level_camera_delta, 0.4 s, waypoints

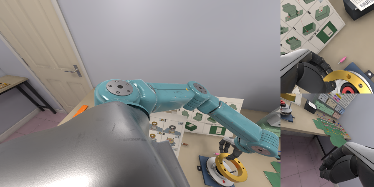R 380 551 -347, 2 100 7, 91 -5 42, 0, tips 16 43 124, 23 53 125, 6 50 125. L 452 566 156, -7 93 -37, -20 -37 -90, 15, tips 15 -33 123, 23 -63 125, 6 -63 125. Base. Head 75 41. Camera 714, 0 66 75, 100 0 0

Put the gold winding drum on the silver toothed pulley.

R500500500500500500500t499503499i500498499m500499499 L499512499499500500485t501483494i499509497m500511495 B499500500 E500500
